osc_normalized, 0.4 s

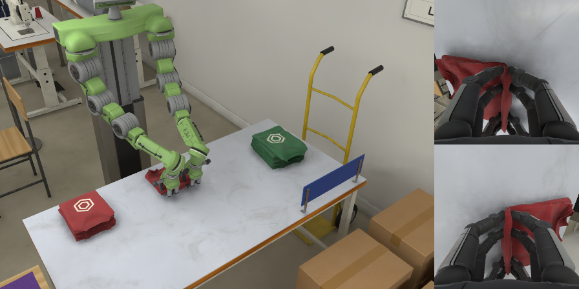R 506 -59 19, -38 1 -92, -92 1 38, 3, tips 19 -7 147, 18 12 147, -18 12 147, -18 -8 146. L 509 63 19, -38 1 -93, 93 -2 -38, 4, tips 19 8 148, 18 -12 148, -18 -12 148, -18 10 148. Base. Camera 1867 -746 1322, -67 48 -57, 59 81 -1

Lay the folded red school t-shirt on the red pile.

[0.003, -0.002, 0.035, 0.000, -0.038, -0.014, 1.00, 0.000, 0.000, 0.000, 0.000, 0.000, 0.000, 0.000, 0.000, 0.000, 0.000, 0.000, 0.000, 0.005, 0.003, 0.033, -0.004, -0.027, 0.000, 1.00, 0.000, -0.133, -0.108, 0.000, 0.171, -0.162, 0.000, 0.169, -0.162, 0.000, -0.178, -0.167, 0.000, 0.000, 0.000]
